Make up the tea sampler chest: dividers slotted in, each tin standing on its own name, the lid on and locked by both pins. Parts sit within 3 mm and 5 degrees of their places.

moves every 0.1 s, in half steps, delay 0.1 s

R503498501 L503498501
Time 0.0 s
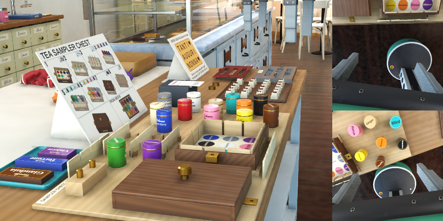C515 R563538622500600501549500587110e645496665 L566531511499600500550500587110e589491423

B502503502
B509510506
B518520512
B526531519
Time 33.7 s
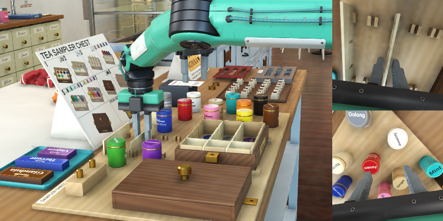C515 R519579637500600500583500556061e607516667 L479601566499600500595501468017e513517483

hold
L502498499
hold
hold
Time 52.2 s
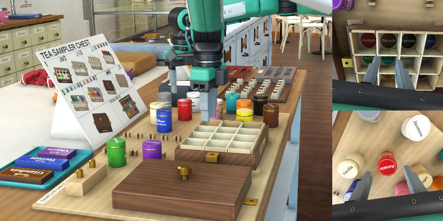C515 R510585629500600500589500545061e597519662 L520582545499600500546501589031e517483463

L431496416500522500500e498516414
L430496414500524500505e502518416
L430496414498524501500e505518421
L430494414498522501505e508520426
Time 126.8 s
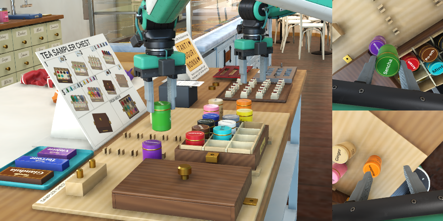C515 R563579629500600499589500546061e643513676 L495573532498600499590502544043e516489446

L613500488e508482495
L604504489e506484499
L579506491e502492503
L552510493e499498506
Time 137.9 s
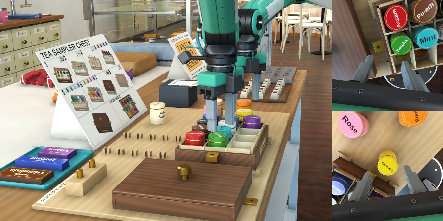C515 R551585592500600500589500546061e605510666 L524581517498600500567501574055e520482435

L443494397500474500500e529554385
R502500499 L444494398498476501500e534560389
L444496398498476501500e541556399
L444496398500476500500e546540415
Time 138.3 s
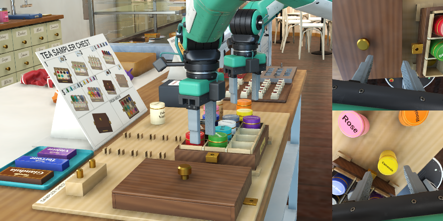C515 R551585592500600500589500546061e605510666 L512580496499600500552500585055e527493409

L447494404500476500500
L450494413498478501500
L463496433498484501500
L475498457498490501500e516526476
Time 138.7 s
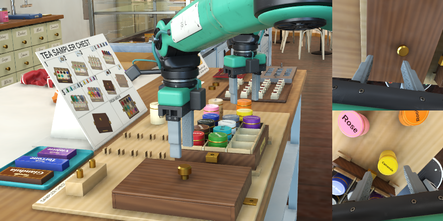C515 R551586592500600500589500546061e605510666 L501579476499600500537500593055e537500393

L488496477498494501500e508522486
L495498489
hold
hold
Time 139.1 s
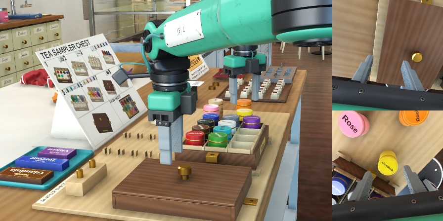C515 R551586592500600500589500546061e605510666 L497579469499600500532500595055e540504389

L503498501
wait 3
R503498501
R502498503 L502498503
hold
hold
R503500501
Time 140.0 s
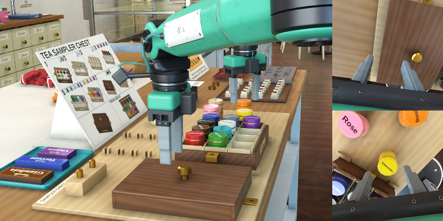C515 R551585593500600500589500546061e605510666 L497579469499600500532501595055e539504389

hold
R503504501
R503514501
R502530499
R502542499
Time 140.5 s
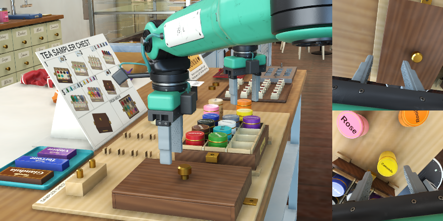C515 R551587593500600500589500546061e605510666 L497579469499600500532501595055e539504389

R502542499
R503530501
R503518501
R503508501
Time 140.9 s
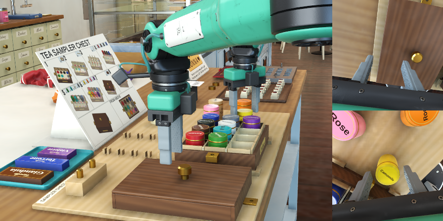C515 R551594592500600500589500546061e604515665 L497579470499600500532501595055e539504389

R502504499
hold
hold
R503498501500502500474
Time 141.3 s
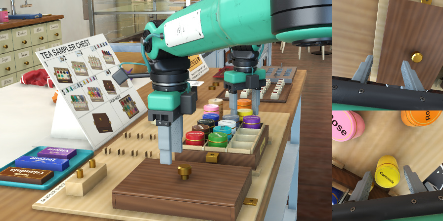C515 R551596592500600500589500546061e603515665 L497579469499600500532501595055e539504389

hold
hold
hold
hold
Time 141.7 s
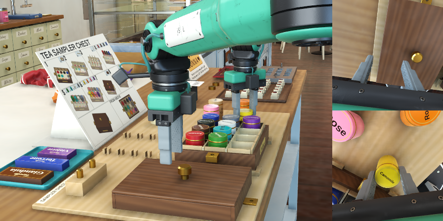C515 R551596593500600500589500545043e603515665 L497579469499600500532501595055e539504389

hold
R502482499
R502462499
R502430499
R501408494e505456497
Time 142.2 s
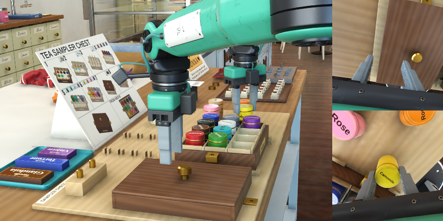C515 R551592592500600500589500545043e604514666 L497579470499600500532501595055e539504389

R495406470e484450486
R489420441e455454469
R484452414e428466453
R480480397e410484439
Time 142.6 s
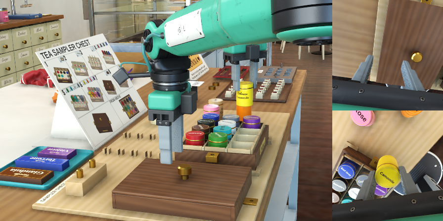C515 R549574584500600500589500545043e601505663 L497579470499600500532501595055e539504389

R480496390e405490427
R481498387e407490419
R482498388
R482498388498498501500
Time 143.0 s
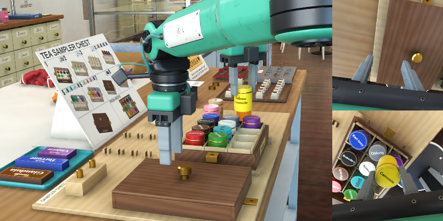C515 R545573561500600501589499545043e582501648 L497579469499600500532501595055e539504389

R480498392
R480500392
R482502396e441502405
R484504406e452500412
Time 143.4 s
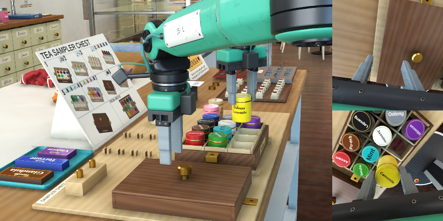C515 R541573539500600501589499546043e566501629 L497579469499600500532501595055e539504389

R488508432
R493514459
R499514484
R502508496
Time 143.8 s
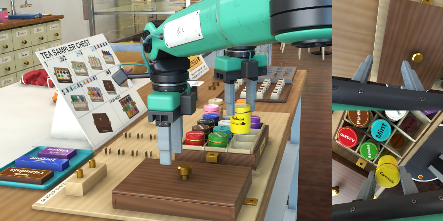C515 R538576525500600501589500546043e559502615 L497579469499600500532501595055e539504389

R503502501
hold
hold
R503516501
R503534501
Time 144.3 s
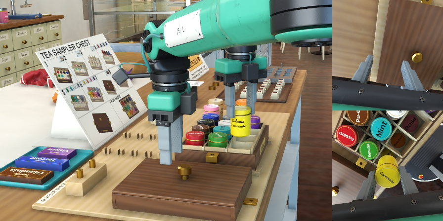C515 R538577525500600500589500546043e558502614 L497579469499600500532501595055e539504389

R501556502
R501568502
R503560501
R503542501
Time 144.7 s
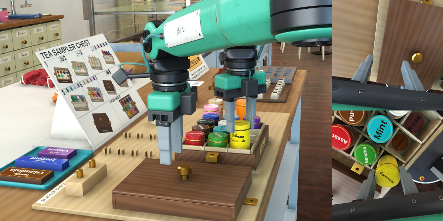C515 R538587525500600500589500546043e557509613 L497579469499600500532501595055e539504389

R502522503
R504512502
hold
R503502501500500500512
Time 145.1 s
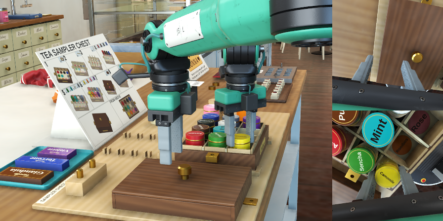C515 R538594525500600500589500546043e556512613 L497579469499600500532501595055e539504389

L503498501
hold
hold
hold
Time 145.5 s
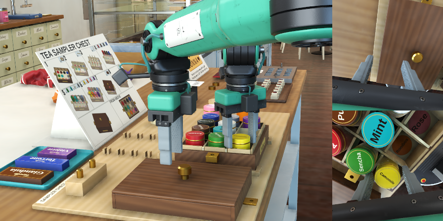C515 R538594525500600500589500546055e556513613 L497579469499600500532501595055e539504389

hold
R503480501
R503460505
R507444526
R512444556
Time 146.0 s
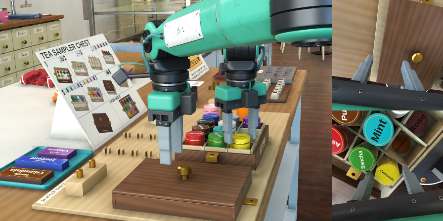C515 R538590525500600500589500546055e557511613 L497579469499600500532501595055e539504389

R517462588
R520486608500500500503e553484589
R522498618
R524498617
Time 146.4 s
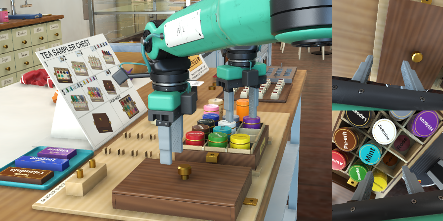C515 R541583541500600500589500546058e565505629 L497579469499600500532501595055e539504389

R524498617
R524500617
R524500617e589500581
R524498617e594500575
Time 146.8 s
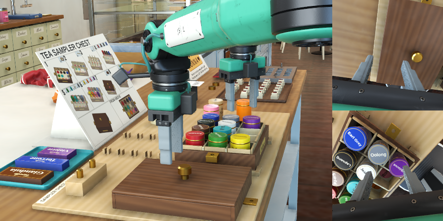C515 R545583566500600500589500546058e582506649 L497579469499600500532501595055e539504389

R523498616e597504569
R524498617500500500503e603510563
R524500617e602510554
R523500616e600512546
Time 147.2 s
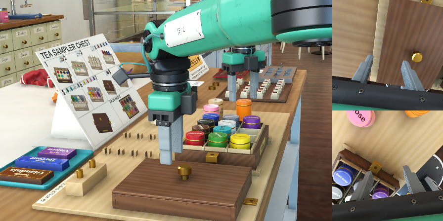C515 R550583590499600500589501546061e603506664 L497579469499600500532501595055e540504389

R521500612e594512538
R521502605
R516506582
R511510555
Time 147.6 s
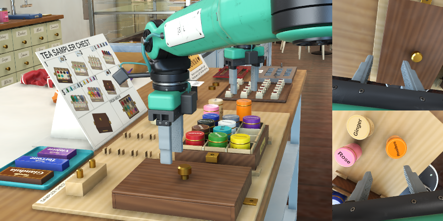C515 R554583613499600499589501546061e624509673 L497579470499600500532501595055e539504389

R505510527
R504508510
R504504502
hold
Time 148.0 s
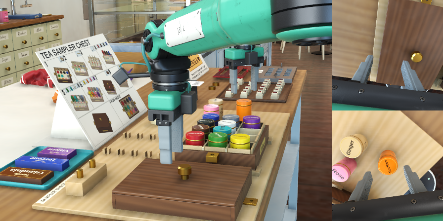C515 R555585621500600500589501546061e629511674 L497579470499600500532501595055e539504389

hold
hold
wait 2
R500510500
R500522500
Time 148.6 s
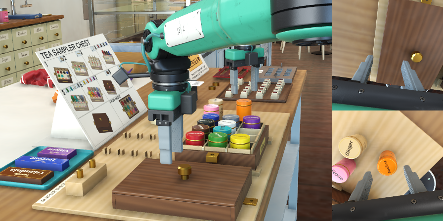C515 R555586621500600500589500546061e630511674 L497579470499600500532501595055e539504389

R502536499
R502542499
R502538499
R500524500500500500500
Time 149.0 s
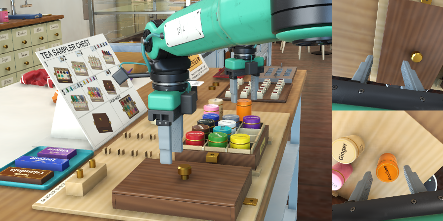C515 R555594621500600500589500546061e628514674 L497579470499600500532501595055e539504389

R502512499e492498498
R502506499
hold
hold
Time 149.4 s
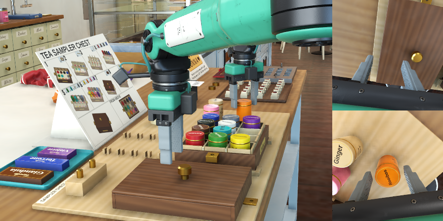C515 R555596621500600500589500546061e627514674 L497579470499600500532501595055e539504389

R500498500500500500474
hold
hold
hold
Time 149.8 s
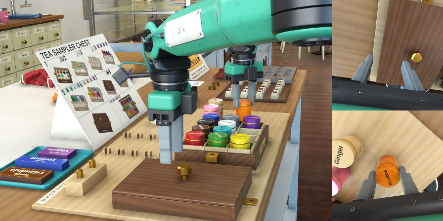C515 R555596621500600500589500546043e627514674 L497579470499600500532501595055e539504389

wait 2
R503482501500500500490
R503460501
R502428496
R501406490
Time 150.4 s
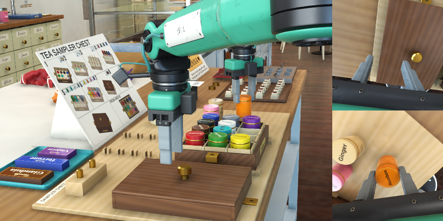C515 R555591621500600500589500546043e628513674 L497579470499600500532501595055e539504389

R497404464e483460492
R492422434e454458484
R487454407e426468476
R483484393e405478465
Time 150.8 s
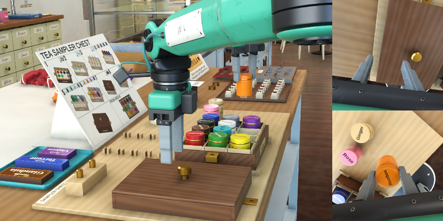C515 R554574612500600500589500546043e625506673 L497579470499600499532501595055e539504389

R483496386e398480458
R484498385e399482452
R484498385e399486445
R484498385e399488436
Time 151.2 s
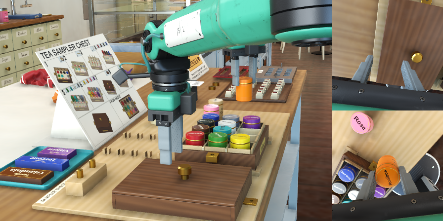C515 R550573588500600501589499546043e605501664 L497579469499600499532501595055e539504389

R484498385e402490429
R486500386e406490422
R484498387
R484498387
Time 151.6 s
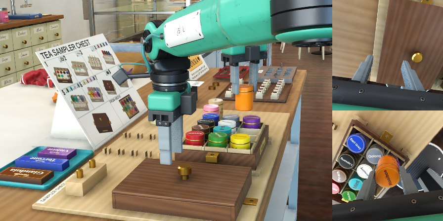C515 R546573564501600501589499546043e585498650 L497579469499600500532501595055e539504389

R486500391
R489504399
R491510425
R496514455
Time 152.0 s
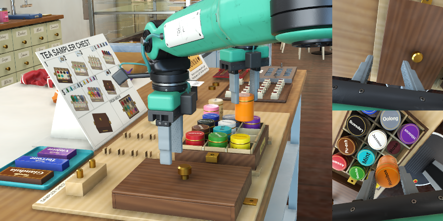C515 R543574542501600500589499546043e569498631 L497579469499600500532501595055e539504389

R500514481
R501510494
hold
hold
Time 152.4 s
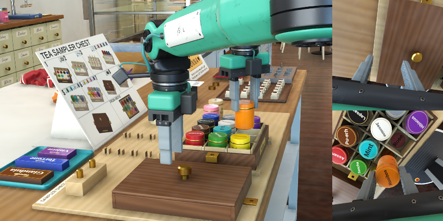C515 R543577538500600500589500546043e565500626 L497579469499600500532501595055e539504389

hold
R501514502e496504493
R502534503
R504556502
R504568502
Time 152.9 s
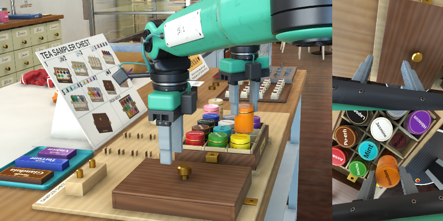C515 R542580538500600500589500546043e564501625 L497579469499600500532501595055e539504389

R503560501
R503540501
R503522501
R503510501
